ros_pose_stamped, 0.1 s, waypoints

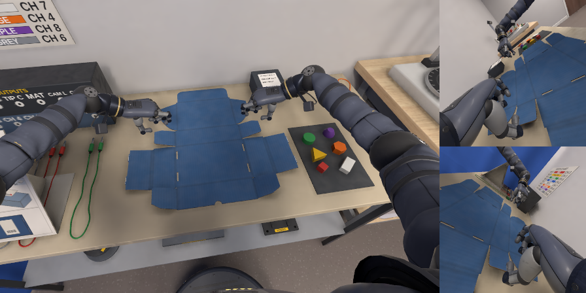R 622 -210 65, 5 27 -96, 17 95 27, 28, tips 16 18 106, 16 78 107, 6 44 74, -10 40 66, -21 39 59. L 625 118 65, 5 -27 -96, -15 95 -28, 27, tips 16 -18 106, 16 -77 107, 6 -44 75, -10 -40 67, -22 -39 60. Camera 122 -11 616, 58 -9 -81, -15 -99 0
right_pose: {position: {x: 0.6222, y: -0.2104, z: 0.0652}, orientation: {x: 0.090, y: 0.986, z: 0.137, w: 0.012}}
right_gripper: {position: 0.0277}
right_thumb: {thumb_x: 0.0161, thumb_y: 0.0180, thumb_z: 0.1062}
right_index: {index_x: 0.0159, index_y: 0.0776, index_z: 0.1075}
right_middle: {middle_x: 0.0058, middle_y: 0.0438, middle_z: 0.0744}
right_ring: {ring_x: -0.0101, ring_y: 0.0403, ring_z: 0.0662}
right_little: {little_x: -0.0214, little_y: 0.0391, little_z: 0.0595}
left_pose: {position: {x: 0.6249, y: 0.1177, z: 0.0655}, orientation: {x: -0.080, y: 0.987, z: -0.140, w: 0.013}}
left_gripper: {position: 0.0274}
left_thumb: {thumb_x: 0.0161, thumb_y: -0.0180, thumb_z: 0.1063}
left_index: {index_x: 0.0161, index_y: -0.0773, index_z: 0.1075}
left_middle: {middle_x: 0.0060, middle_y: -0.0435, middle_z: 0.0747}
left_ring: {ring_x: -0.0098, ring_y: -0.0403, ring_z: 0.0666}
left_little: {little_x: -0.0217, little_y: -0.0391, little_z: 0.0599}

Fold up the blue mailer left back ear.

right_pose: {position: {x: 0.6202, y: -0.2092, z: 0.0656}, orientation: {x: 0.091, y: 0.985, z: 0.144, w: 0.011}}
right_gripper: {position: 0.0320}
right_thumb: {thumb_x: 0.0151, thumb_y: 0.0133, thumb_z: 0.1094}
right_index: {index_x: 0.0149, index_y: 0.0816, index_z: 0.1115}
right_middle: {middle_x: 0.0058, middle_y: 0.0438, middle_z: 0.0745}
right_ring: {ring_x: -0.0102, ring_y: 0.0404, ring_z: 0.0666}
right_little: {little_x: -0.0205, little_y: 0.0391, little_z: 0.0596}
left_pose: {position: {x: 0.6256, y: 0.1186, z: 0.0657}, orientation: {x: -0.084, y: 0.986, z: -0.145, w: 0.011}}
left_gripper: {position: 0.0284}
left_thumb: {thumb_x: 0.0165, thumb_y: -0.0175, thumb_z: 0.1066}
left_index: {index_x: 0.0160, index_y: -0.0774, index_z: 0.1075}
left_middle: {middle_x: 0.0060, middle_y: -0.0435, middle_z: 0.0748}
left_ring: {ring_x: -0.0098, ring_y: -0.0404, ring_z: 0.0667}
left_little: {little_x: -0.0215, little_y: -0.0391, little_z: 0.0599}
